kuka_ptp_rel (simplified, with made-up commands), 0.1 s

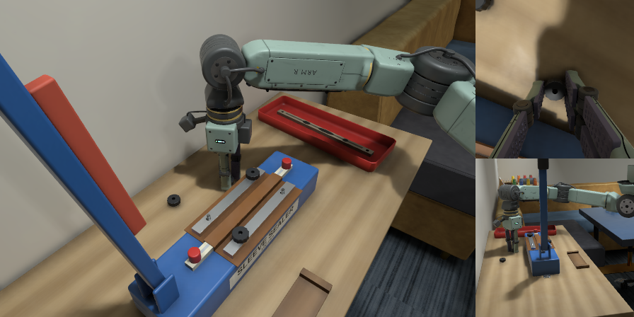R joints 33 96 -83 89 -84 97 20, 769 117 21, 0 0 -100, 61 -80 0, 24. Torso joints 540. Base. Camera 394 417 461, 58 -51 -63, -67 -74 -2

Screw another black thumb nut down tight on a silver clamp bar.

PTP_REL {A1 -0.07, A2 0.33, A3 0.43, A4 -0.17, A5 0.28, A6 0.44, A7 -4.11}
GRIP(16.1)
